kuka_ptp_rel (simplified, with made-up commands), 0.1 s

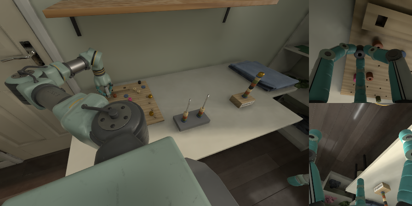R joints 116 18 -103 100 -96 99 138, 450 -34 227, 0 0 -100, 0 100 0, 142, tips 0 -82 147, 71 41 147, -71 41 147. L joints 94 134 -98 91 -125 102 -35, -6 711 52, 0 0 -100, 77 64 0, 17, tips 0 15 146, 15 -9 146, -15 -9 146. Torso joints 254. Base. Head 67 46. Camera 53 78 551, 27 64 -72, 92 -38 0

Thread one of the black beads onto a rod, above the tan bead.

R: PTP_REL {A1 -0.14, A2 -0.01, A3 -0.04, A4 0.07, A5 -0.09, A6 -0.12, A7 0.13}
L: PTP_REL {A1 0.48, A2 -0.46, A3 0.88, A4 3.62, A5 -1.22, A6 1.91, A7 3.15}
L: GRIP(2.6)
SET_torso({t1 1.3})
